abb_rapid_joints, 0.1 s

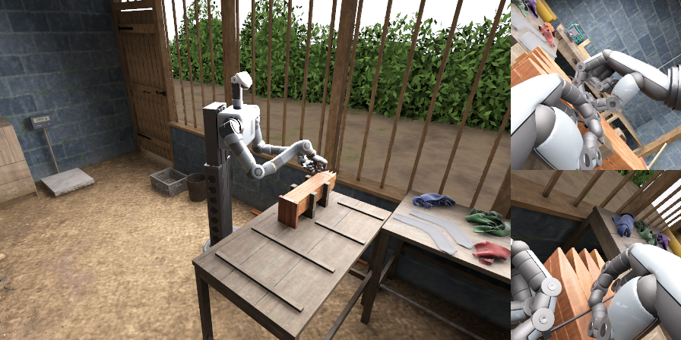R joints 32 13 -40 97 6 -78 33, 609 6 973, 9 -4 -99, 95 30 7, 0, tips 16 41 108, 24 49 109, 6 45 63, -14 43 56. L joints 2 12 -6 98 101 -55 11, 525 29 981, -18 -98 9, -98 18 0, 0, tips 14 -43 107, 24 -49 109, 6 -45 64, -13 -42 57. Torso joints 728. Base. Camera 719 -1724 1815, -27 86 -44, 95 30 0
T_ROB_R: MoveAbsJ [32.0,12.7,-40.0,97.3,5.9,-77.8,33.2], vmax, fine, tool0;
T_ROB_R: g_MoveTo 0.0;
T_ROB_R: Set_thumb [15.5,41.1,108.0];
T_ROB_R: Set_index [24.1,48.7,108.9];
T_ROB_R: Set_middle [5.6,45.1,63.3];
T_ROB_R: Set_ring [-13.6,42.8,56.2];
T_ROB_L: MoveAbsJ [1.8,12.3,-6.5,98.2,101.5,-54.6,10.7], vmax, fine, tool0;
T_ROB_L: g_MoveTo 0.0;
T_ROB_L: Set_thumb [14.1,-42.8,106.7];
T_ROB_L: Set_index [24.1,-48.8,108.7];
T_ROB_L: Set_middle [5.6,-44.7,63.6];
T_ROB_L: Set_ring [-13.4,-41.6,57.1];
Set_torso [727.7];
Set_base [0.0,0.0,0.0];

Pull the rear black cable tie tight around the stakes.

T_ROB_R: MoveAbsJ [33.2,12.6,-38.9,95.3,7.8,-77.5,32.3], vmax, fine, tool0;
T_ROB_R: Set_thumb [18.5,49.7,103.7];
T_ROB_R: Set_index [23.2,41.0,103.4];
T_ROB_R: Set_middle [5.6,45.2,63.2];
T_ROB_R: Set_ring [-13.5,42.8,56.1];
T_ROB_L: MoveAbsJ [2.8,12.1,-4.5,93.5,111.8,-59.7,-2.5], vmax, fine, tool0;
T_ROB_L: Set_thumb [18.5,-48.8,103.6];
T_ROB_L: Set_index [23.2,-41.3,103.4];
T_ROB_L: Set_middle [5.6,-45.4,63.3];
T_ROB_L: Set_ring [-13.4,-42.6,56.1];
